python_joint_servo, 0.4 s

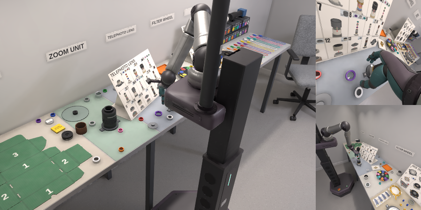R joints 48 76 29 121 28 -59 -31, 415 -138 106, 0 0 -100, 74 -67 0, 70, tips 15 5 124, 24 89 125, 6 90 126, -10 40 64, -21 39 58. Torso joints 911. Base. Camera -536 944 1056, 55 -61 -57, -72 -69 3
arm.servo_j([0.836, 1.323, 0.504, 2.116, 0.481, -1.031, -0.547])
arm.gripper.move(0.070)
arm.move_thumb(0.015, 0.005, 0.124)
arm.move_index(0.024, 0.089, 0.125)
arm.move_middle(0.006, 0.090, 0.126)
arm.move_ring(-0.010, 0.040, 0.064)
arm.move_little(-0.021, 0.039, 0.058)
torso.move(0.911)
base.move(0.000, 0.000, 0.000)

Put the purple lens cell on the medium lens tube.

arm.servo_j([0.769, 1.508, 0.472, 2.004, 0.398, -1.093, -0.512])
arm.move_index(0.024, 0.090, 0.125)
arm.move_ring(-0.010, 0.040, 0.065)
arm.move_little(-0.021, 0.039, 0.059)
torso.move(0.910)
